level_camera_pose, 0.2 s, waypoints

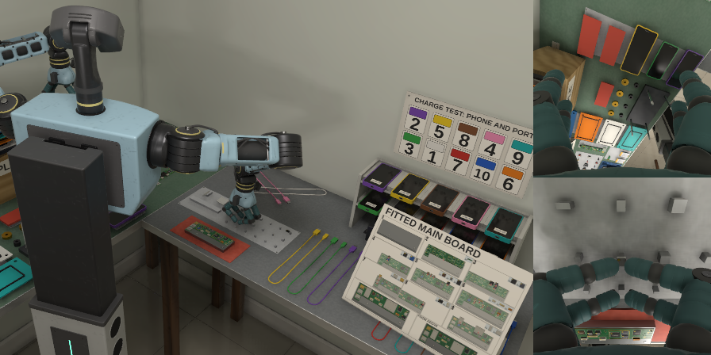R -6 1125 1480, -5 100 -7, 83 0 -56, 4, tips 19 -10 109, 19 10 109, -19 10 109, -19 -10 109. L -595 805 1637, 0 100 0, 97 0 -25, 112, tips 19 66 131, 19 -66 131, -19 -66 131, -19 66 131. Base. Camera 1982, 4 53 84, 100 -7 0
R499781620495600493583500444004t500500500i500500500m500500500r500500500 L351701659500600500597500475112t500500500i500500500m500500500r500500500 B500500500

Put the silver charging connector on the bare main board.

R499781620495600493582500443000t500505500i500495500m500496500r500505500 B500501500
